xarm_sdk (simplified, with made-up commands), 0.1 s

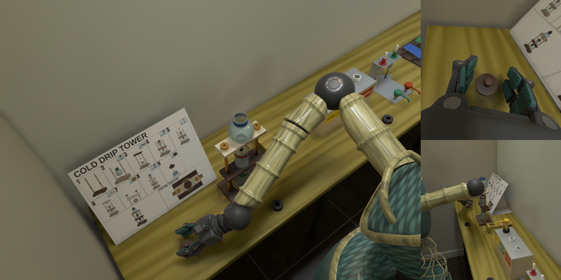R 454 399 807, 19 79 -58, 97 -23 0, 64. Camera -29 366 1885, 62 -14 -77, -35 -93 -10
arm.set_servo_cartesian([453.8, 399.3, 807.2, -179.6, -54.4, 76.2])
arm.set_gripper_position(483)

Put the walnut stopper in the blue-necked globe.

arm.set_servo_cartesian([454.2, 399.2, 807.2, -179.6, -54.4, 76.2])
arm.set_gripper_position(180)
